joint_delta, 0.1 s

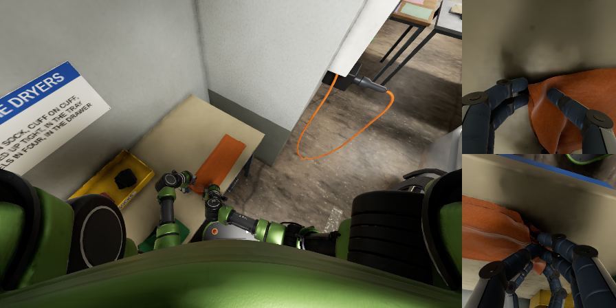R joints -67 -6 83 -54 -58 -66, 325 135 856, 23 37 -90, -95 29 -13, 0, tips 0 -5 145, 12 7 147, -12 6 147. L joints 16 -18 95 41 -59 109, 370 234 837, 0 -5 -100, 77 -63 3, 23, tips 0 19 146, 12 -23 146, -12 -20 146. Torso joints 798. Base. Head 0 63. Camera 95 1 1784, 45 0 -89, 0 -100 0

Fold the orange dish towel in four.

Rt500522487i500481491m500481490 L501501496509502494492t500495500i500504500m500504500 B500500500 E500500
